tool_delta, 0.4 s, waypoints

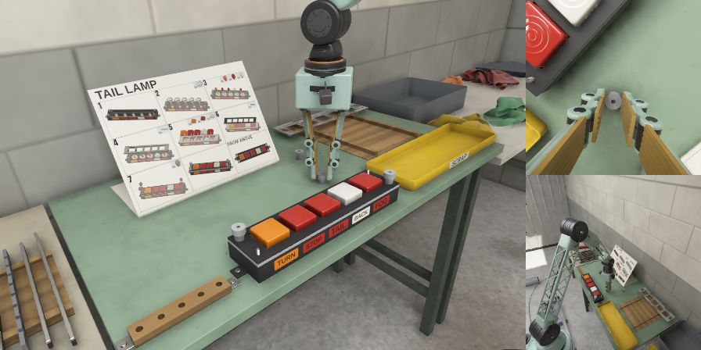R 126 407 796, 0 100 0, -97 0 26, 25. Base. Camera 444, -2 46 89, 100 5 0

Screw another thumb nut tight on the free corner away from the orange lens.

R502480435500500488495 B500500500
